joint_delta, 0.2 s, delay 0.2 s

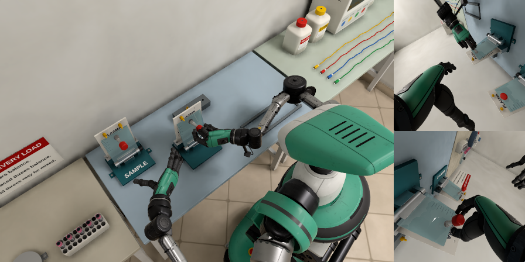R joints 82 29 -83 129 0 -74 -3, 502 58 190, 95 -18 -24, 19 98 1, 35, tips 15 22 125, 23 72 126, 6 72 125, -10 41 66, -21 39 59. L joints 100 109 -72 121 154 -44 -135, 469 327 327, 95 -18 -25, 19 98 1, 96, tips 15 27 114, 21 -121 115, 4 -122 115, -13 -122 112, -28 -117 92. Torso joints 198. Base. Camera 79 531 1201, 36 -38 -85, -76 -65 -3

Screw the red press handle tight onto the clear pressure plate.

R692419478395935410094501t500500500i500500500m500500500r500500500l500500499 L500500499500500500499500t500501499i500500500m500500500r500500500l500498499 B500500500
